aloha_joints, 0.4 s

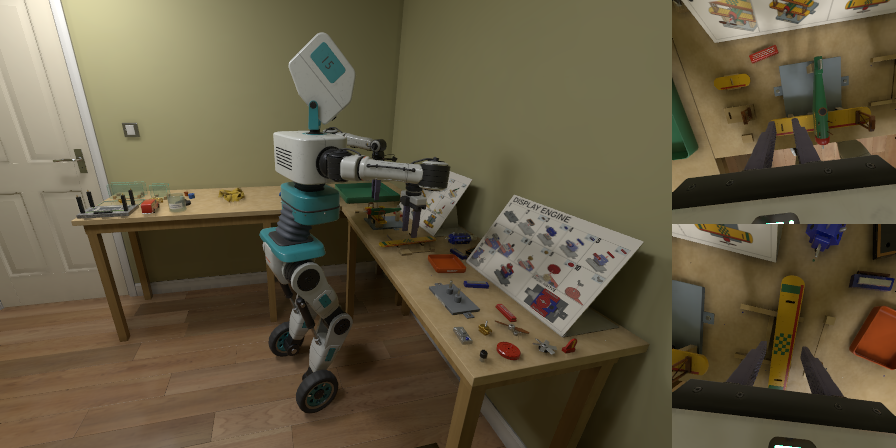R joints 92 60 -102 119 -94 81 -108, 390 -255 60, 0 0 -100, -22 -97 0, 64. L joints 97 25 -96 97 -84 86 -126, 451 76 120, 0 0 -100, -30 -96 0, 30. Torso joints 341. Base. Camera -490 -1144 563, 47 81 -36, 87 -50 2
[1.685, 0.438, -1.674, 1.695, -1.471, 1.502, -2.195, 0.23, 1.607, 1.049, -1.773, 2.082, -1.639, 1.410, -1.881, 0.50, 0.341, 0.000, 0.000, 0.000]

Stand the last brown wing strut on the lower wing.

[1.635, 0.593, -1.703, 1.646, -1.525, 1.472, -2.395, 0.23, 1.607, 1.048, -1.773, 2.082, -1.639, 1.411, -1.880, 0.50, 0.341, 0.000, 0.000, 0.000]
